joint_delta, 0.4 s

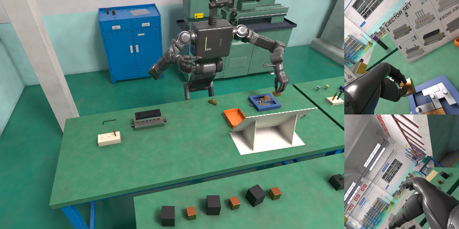R joints 28 48 2 119 -131 36 -78, 523 -280 476, 56 82 14, 81 -57 11, 96, tips 15 -12 123, 21 106 124, 4 106 125, -13 107 122, -28 104 102. L joints 41 64 -39 113 45 -73 47, 485 340 153, 4 0 -100, -99 -13 -4, 5, tips 15 -35 124, 23 -56 125, 6 -54 125, -9 -40 61, -20 -38 55. Torso joints 369. Base. Camera 1629 -641 1081, -75 14 -65, 21 98 -2

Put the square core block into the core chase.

Ri500500500m500500500r500500500l500500500 L403520486515422581558495t501486495i499507498m500507496r500500500l501500500 B500500500
